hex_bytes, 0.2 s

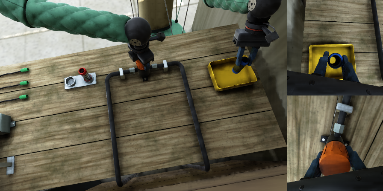R -51 721 388, 0 100 0, 59 0 -81, 53. L 339 673 352, -2 85 -53, -100 0 5, 31. Camera 809, -6 95 32, 100 6 0

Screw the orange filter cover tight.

804803802806806D02A1E800800800800800800D16
